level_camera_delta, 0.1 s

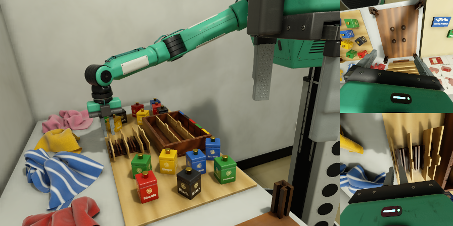R -242 337 726, 0 100 0, 93 0 36, 15. L 126 87 235, 0 100 0, 7 0 -100, 110. Base. Camera 1187, -2 35 93, 100 6 0

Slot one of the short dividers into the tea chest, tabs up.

R500511501 L500500500500500500500 B500500500
